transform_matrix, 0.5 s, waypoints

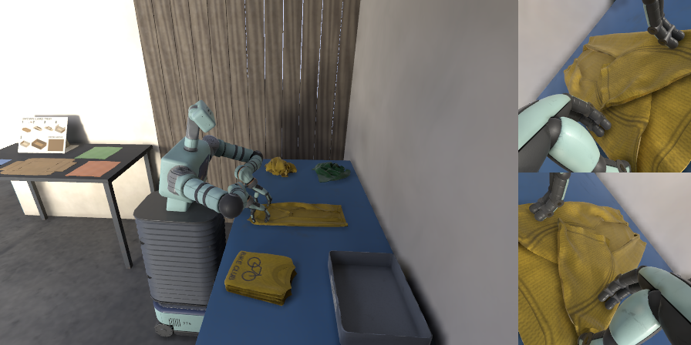R 426 -107 19, 4 1 -100, 99 15 4, 42, tips 13 12 104, 18 67 105, 3 67 106. L 425 46 19, 4 0 -100, -99 10 -4, 42, tips 13 -12 104, 17 -66 105, 3 -67 106. Base. Camera 566 -1331 848, -10 90 -42, 99 10 -2
right matrix: -0.146 0.988 0.042 0.426 0.989 0.146 0.005 -0.107 -0.001 0.042 -0.999 0.019; gripper: 0.042; thumb: 0.013 0.012 0.104; index: 0.018 0.067 0.105; middle: 0.003 0.067 0.106
left matrix: -0.097 -0.994 0.045 0.425 -0.995 0.097 0.000 0.046 -0.005 -0.045 -0.999 0.019; gripper: 0.042; thumb: 0.013 -0.012 0.104; index: 0.017 -0.066 0.105; middle: 0.003 -0.067 0.106
base: 0.000 0.000 0.000

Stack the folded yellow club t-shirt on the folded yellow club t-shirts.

right matrix: -0.146 0.988 0.045 0.426 0.989 0.146 0.010 -0.107 0.004 0.046 -0.999 0.011; gripper: 0.043; index: 0.017 0.068 0.105
left matrix: -0.096 -0.994 0.047 0.425 -0.995 0.097 0.001 0.046 -0.006 -0.047 -0.999 0.012; thumb: 0.012 -0.012 0.105; middle: 0.003 -0.066 0.105
